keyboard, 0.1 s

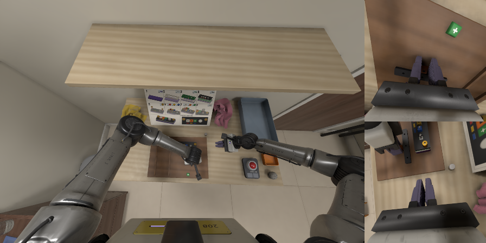R 220 733 135, -67 74 2, 3 0 100, 6. L 60 809 43, 1 99 -10, -99 0 -11, 17. Base. Head 0 69. Camera 832, 0 93 36, 100 0 0

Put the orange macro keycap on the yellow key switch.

R> z2 L> r6 x7
